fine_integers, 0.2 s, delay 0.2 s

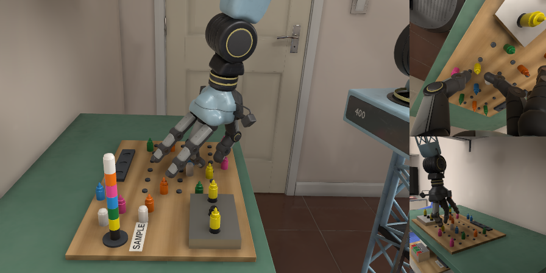R 504 -114 66, 8 -12 -99, 91 42 3, 28, tips 0 -27 176, 30 124 157, 0 24 178, -30 125 157. Camera 679 599 425, -20 -90 -39, -98 21 3
50403,-11421,6648,16268,25270,-856,2771,0,-2672,17565,3034,12408,15725,0,2429,17770,-3034,12478,15669

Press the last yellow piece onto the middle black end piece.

50375,-11322,4107,16255,25237,-875,1449,0,-2172,17564,3034,12425,15710,0,1929,17770,-3034,12442,15684
